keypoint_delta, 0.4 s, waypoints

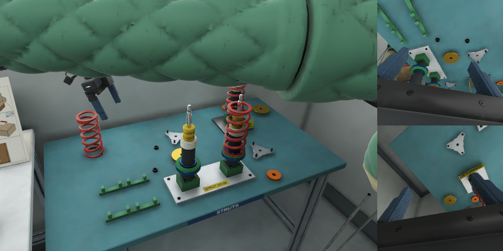R 406 363 936, 0 100 0, -100 0 -6, 106. L -257 476 820, 31 95 -5, 16 0 99, 106. Camera 744, 1 55 83, 100 -2 0

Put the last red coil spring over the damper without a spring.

R500500501501501499501501499 L419509576463511499392512522
